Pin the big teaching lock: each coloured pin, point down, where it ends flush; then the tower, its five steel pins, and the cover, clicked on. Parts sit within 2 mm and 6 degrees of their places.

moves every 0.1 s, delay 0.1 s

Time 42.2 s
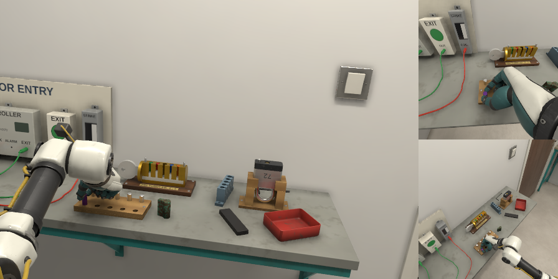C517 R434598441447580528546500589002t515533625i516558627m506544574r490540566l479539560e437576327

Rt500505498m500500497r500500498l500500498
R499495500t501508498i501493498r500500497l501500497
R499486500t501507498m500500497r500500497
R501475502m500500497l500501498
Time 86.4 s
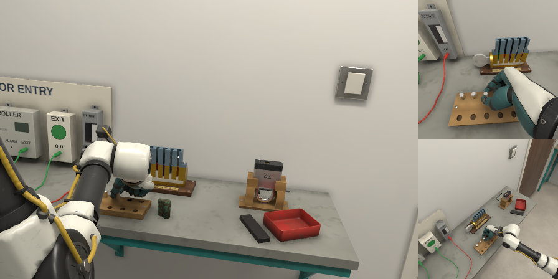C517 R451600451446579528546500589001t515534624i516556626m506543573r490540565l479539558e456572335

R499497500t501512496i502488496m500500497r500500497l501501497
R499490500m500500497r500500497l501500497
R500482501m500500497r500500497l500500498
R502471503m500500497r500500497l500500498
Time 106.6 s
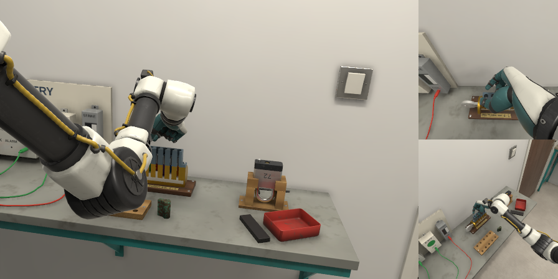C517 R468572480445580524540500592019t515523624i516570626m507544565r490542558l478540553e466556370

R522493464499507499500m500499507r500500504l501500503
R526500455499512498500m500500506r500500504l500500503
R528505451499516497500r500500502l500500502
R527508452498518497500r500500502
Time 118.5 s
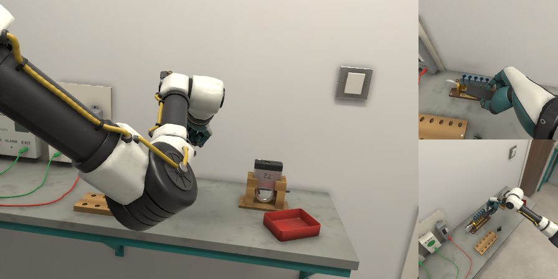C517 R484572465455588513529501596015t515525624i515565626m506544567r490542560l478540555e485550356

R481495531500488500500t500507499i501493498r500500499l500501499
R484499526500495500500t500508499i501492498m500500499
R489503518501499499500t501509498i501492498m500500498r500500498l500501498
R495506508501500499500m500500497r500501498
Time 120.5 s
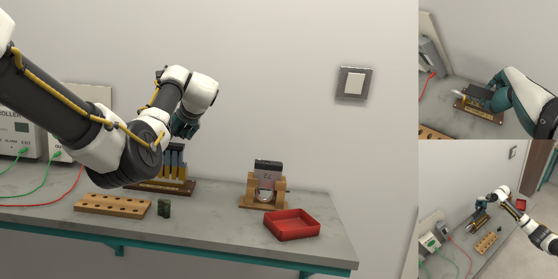C517 R477574480454588507515500599015t515525624i515565625m507544567r490542560l479540555e470547377

hold
R499498499
hold
R499499500500501499500
R499500501499502498500
R499502500
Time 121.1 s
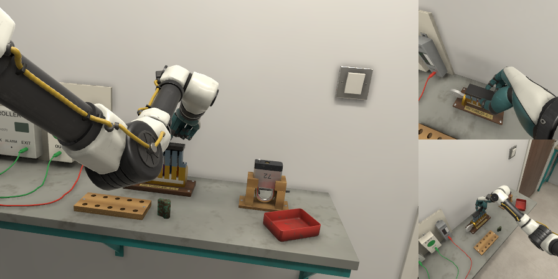C517 R477574479454589507515500599015t515525624i515565625m507544567r490542560l479540555e470548377

R498503499
R498504499
R499502499
R499501499
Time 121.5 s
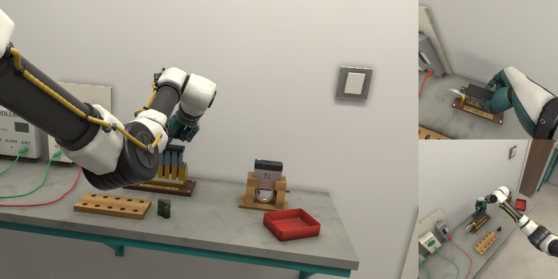C517 R477576480455589507516501599015t515525624i515565625m507544567r490542560l479540555e469548378

hold
hold
hold
Rt500503500i500497500
R499497499500500499500t500499500i500499500
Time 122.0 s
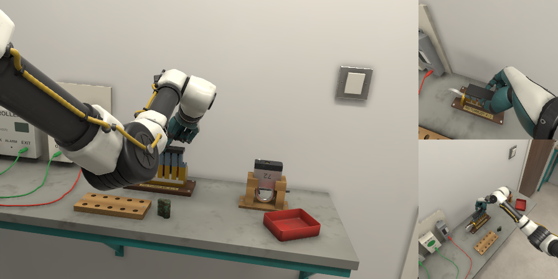C517 R477577480455589507516501599015t515525624i515565625m507544567r490542560l479540555e469548378

R498495499499500494500t500498500i500502500
R496492499499500488500t500497500i500503500
R496490499499500484500
R496490500498500483500t500501500i500504500m500500502r500499502l500500501
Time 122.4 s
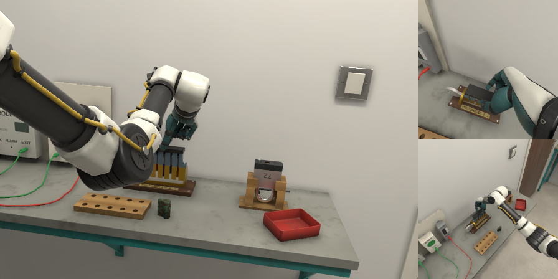C517 R477575480466594505517500599019t515522624i515567626m507544567r490542560l479540555e467549379

R497492503498500484500m500499503r500500502l500499502
R498495507498500484500m500499504r500500502l500499504
R498498509497499484500m500499504r500500502l500499503
R497498510498499485500m500500502r500500502
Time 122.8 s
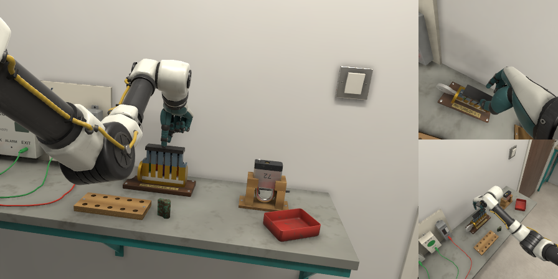C517 R477574482489599502517500599019t515523624i515571626m507543571r490541562l479539558e458550383

R498498508499500491500m500500502r500500502l500500501
R499499504r500500502
R500501501
R499505499r500499501
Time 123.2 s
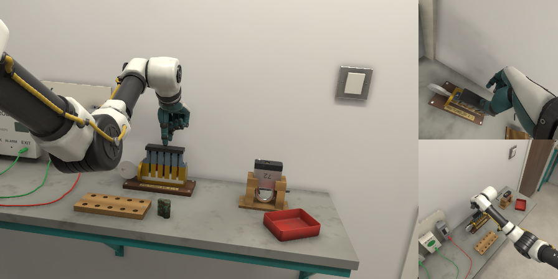C517 R477574485500600499516501599018t515523624i515571626m507543573r490541565l478539559e452548388

R499506499r500499501
R498510499
R498515499
R499519498
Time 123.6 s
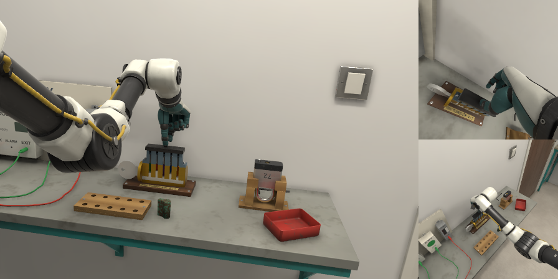C517 R477574485500600500516500599019t515523624i515571626m507543574r490540566l478539559e452547388

R499519498
R499518499t500500501
R499512499
R499506499
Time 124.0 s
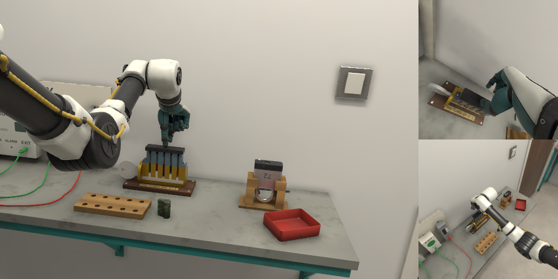C517 R477575485500600500516500599018t515524624i515571626m507543574r490540566l478539559e452547389

R498500499
R498495498t499499501
R497494491
R496495483
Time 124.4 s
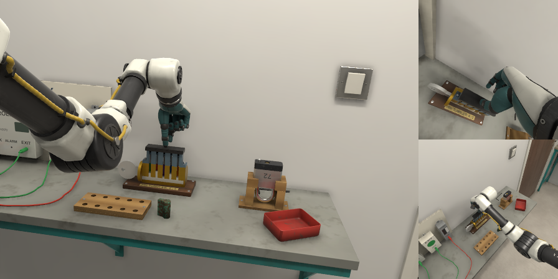C517 R478574485499600499516501599019t515523625i515571626m507543574r490540566l478539559e452547388

R496497482
R497498488
R499503494t500500499
R499506498
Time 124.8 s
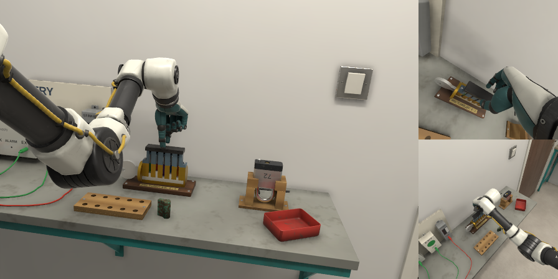C517 R476574479500600500516500599019t515523625i515571626m507543574r490540566l478539559e454552383

R499507499
R499506499
hold
hold
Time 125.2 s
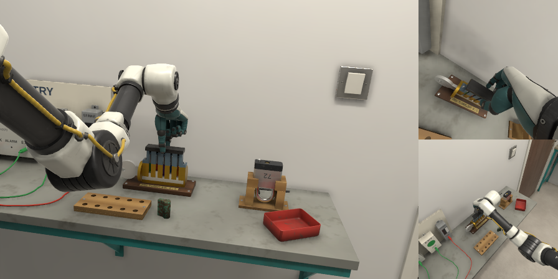C517 R476577479500600499516501599019t515523624i515571626m507543574r490540566l478539559e453553382

hold
R499498499t500504500i500494499
hold
Rt500504500i500495500
Rt500501500i500501500
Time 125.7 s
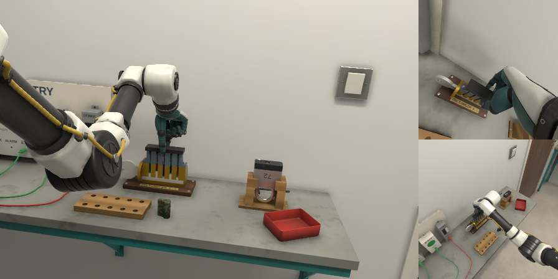C517 R476577479500600500516500599015t515526624i515568625m507543574r490540566l478539559e453553382

Rt500503499i500496499
Rt501507499i501491498m500501498r500500498l501501498
Rt501510498i502488497m500500497r500500497
Rm500500497l501501497
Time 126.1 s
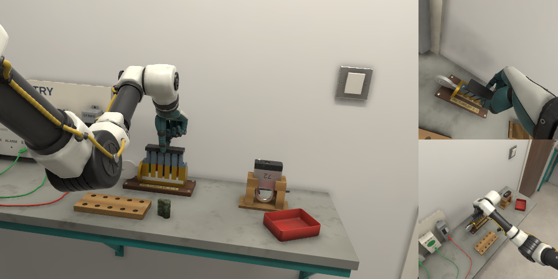C517 R476577479500600500516500599013t515527624i515567625m507543573r490540565l478539559e453553382

Rt501511497i501488497m500500497r500500497
R499496499m500500497r500500497l500500498
R499495499i501489497m500500497r500500497l500500498
R499494499m500500497r500500497l500500498
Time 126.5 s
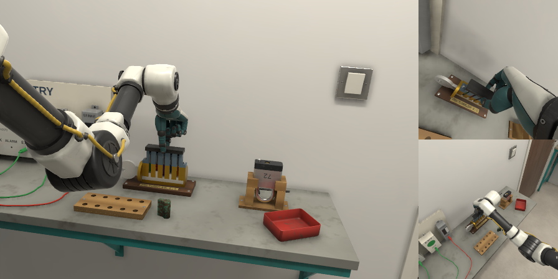C517 R476577479500600500516501599013t515527624i515566625m507543569r490540561l479540555e453553382

R499494499
Rt501510498m500500497r500501497l500501498
hold
hold
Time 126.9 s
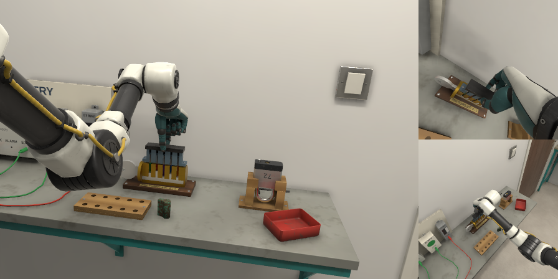C517 R476576479500600500516500599013t515527624i515566625m507543566r490540558l479540553e454553382

R499499499m500501498r499501499l500501499
R499501499
R499501498
R499500498t501511497m500501500r500502499l500500499
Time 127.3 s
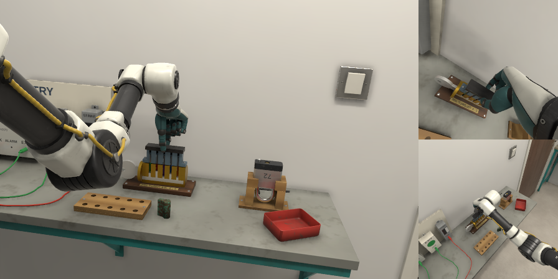C517 R476577479500600500516500599013t515527624i515566625m507544563r490542557l478542552e453553382

R499499499
hold
hold
R499498499t500508498i501492498
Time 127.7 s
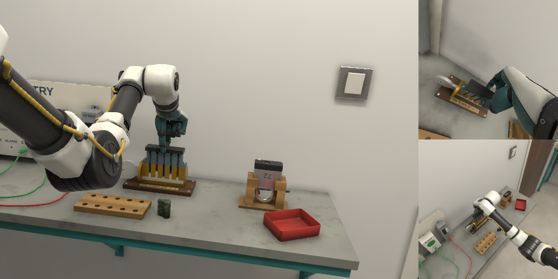C517 R476577479500600500516500599013t515527624i515566625m507545563r490543556l478542551e453553382

R499497499t500503500i500497500
R499496498t500499500i500501500
R499494498t500497500i500503500
R499490499t500495500i500505500
R499485499t500487500i500513500m500499505r500498503l501499504
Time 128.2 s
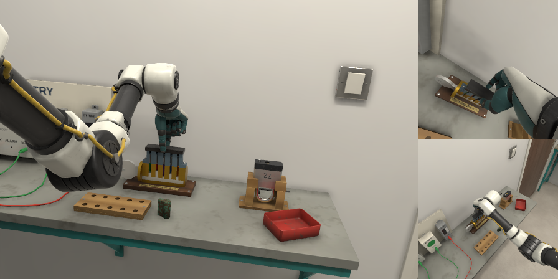C517 R476576479500600500516500599017t515525624i515569625m507545563r490543556l478542551e454553382

R499476496t500489500m500499506r500499503l500499503
R499467491500500502500i500507500m499500506r500498506l501498505
R498463481501500506500i500501500m499500506r500499503l500499502
R498466470502500510500m500499505l500500502
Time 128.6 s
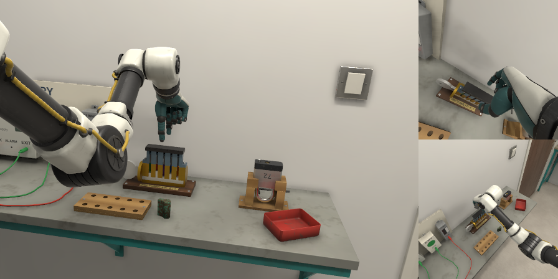C517 R476565477497600500516500599034t515514624i515581626m506544569r490541561l478540555e455551383

R500473464502500512500r500500502l500500502
R500480464501500512500m500500502
R498485467500500510500r500500502
R497489473500499508500r500500502l500500502
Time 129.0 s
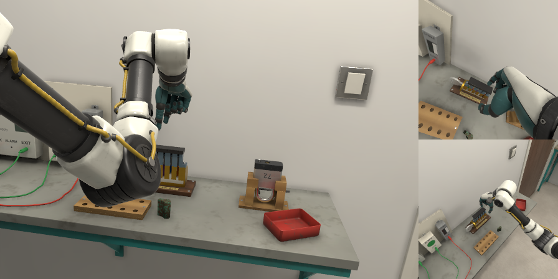C517 R476555463482598504517499599034t515513624i515580626m506544574r490541563l478540557e471552372

R496491478500499506500r500500502
R497493483500500504500l501500501
R498496491r500499501l501500501
R499498497500500501500r500499501
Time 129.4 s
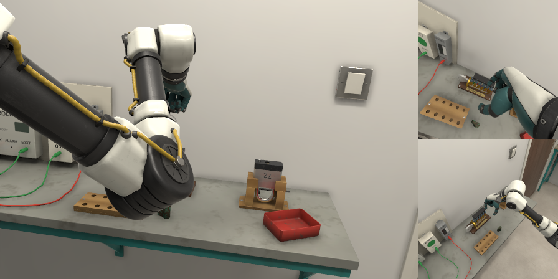C517 R474552454476597504516500599034t515513624i515580626m506544574r490541565l478540559e483549360

hold
hold
hold
hold
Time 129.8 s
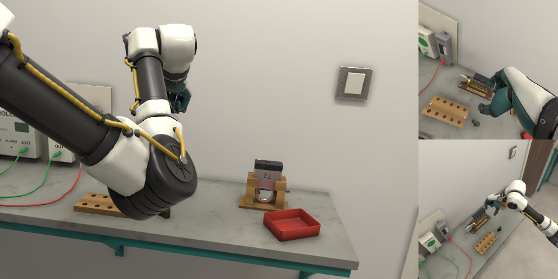C517 R474552454475597504516500599034t515513624i515580626m506544574r490540566l479540560e484548359

hold
hold
hold
hold
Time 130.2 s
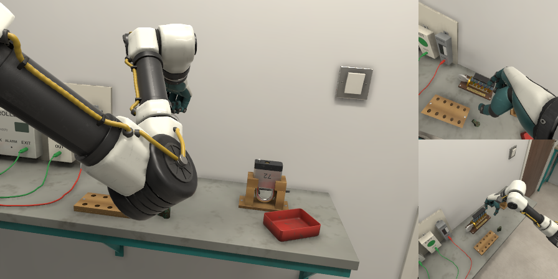C517 R474552454475597504516500599034t515513624i515580626m506544574r490540566l479540560e484548359

hold
hold
hold
hold
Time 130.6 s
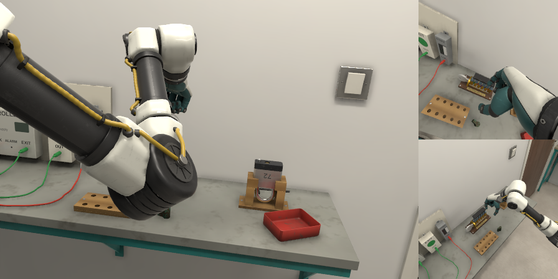C517 R474552454475597504516500599034t515513624i515580626m506544574r490540566l479540560e484548359

done
